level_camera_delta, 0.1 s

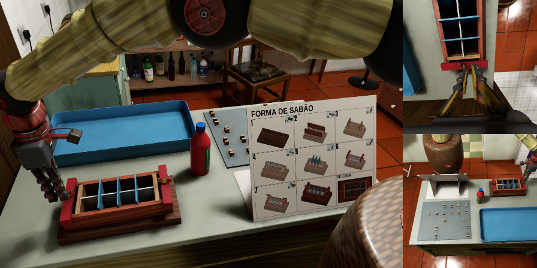R -340 546 475, 0 100 1, 18 1 -98, 10. Base. Camera 678, 1 61 79, 100 -1 0

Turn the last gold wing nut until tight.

R506501518500500500518 B500500500
